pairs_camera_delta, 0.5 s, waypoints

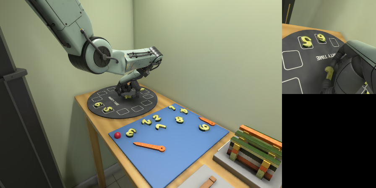R -70 21 809, -2 89 45, -97 -13 21, 22, tips 23 28 128, 22 84 131, 8 53 80, -14 50 71. Base. Camera 1270, 0 -90 -44

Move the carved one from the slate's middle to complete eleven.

position x=+2 y=-12 z=+5 rotation rx=-0.1 ry=+6.6 rz=+3.4 grip=-15 thumb thumb_x=+0 thumb_y=+2 thumb_z=-1 index index_x=+1 index_y=-4 index_z=-1 middle middle_x=+0 middle_y=+0 middle_z=+0 ring ring_x=+0 ring_y=+0 ring_z=+0
